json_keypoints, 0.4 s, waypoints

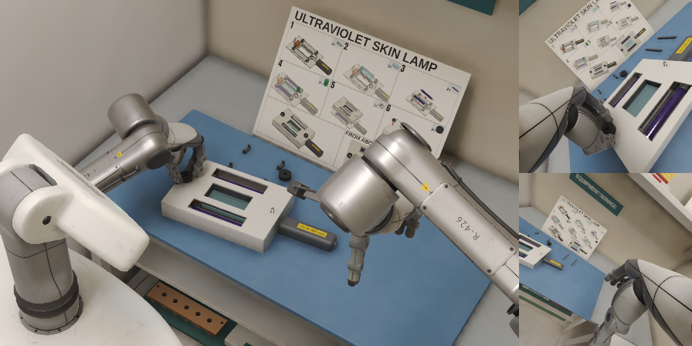R 487 -168 368, 0 0 -100, 100 0 0, 104, tips 9 -10 133, 25 112 135, 7 113 135, -11 113 131. L 662 349 74, 0 1 -100, -99 11 0, 19, tips 16 -33 134, 26 -69 136, 6 -68 135, -11 -45 62. Base. Camera -279 -514 1315, 58 42 -70, 60 -80 2
{"right": {"points": [487.1, -168.0, 488.1, 425.1, -168.1, 368.2, 548.8, -168.0, 368.0], "thumb": [8.8, -10.0, 133.1], "index": [24.9, 112.3, 134.9], "middle": [6.5, 112.7, 135.3], "ring": [-11.4, 113.1, 131.3]}, "left": {"points": [662.5, 347.2, 193.8, 642.8, 351.2, 73.9, 681.4, 346.8, 73.7], "thumb": [15.7, -33.2, 134.0], "index": [26.5, -68.7, 135.7], "middle": [6.2, -67.7, 134.9], "ring": [-10.5, -44.7, 62.1]}, "base": [0.0, 0.0, 0.000]}

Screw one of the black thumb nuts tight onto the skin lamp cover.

{"right": {"points": [487.7, -168.0, 487.8, 425.7, -168.1, 367.9, 549.4, -168.0, 367.7]}, "left": {"points": [663.3, 348.5, 193.7, 657.1, 359.1, 73.7, 668.9, 338.3, 73.7], "thumb": [15.7, -45.1, 130.4], "index": [24.7, -61.5, 133.5], "middle": [6.2, -62.4, 133.0], "ring": [-11.5, -46.0, 60.4]}, "base": [0.1, 0.0, 0.000]}
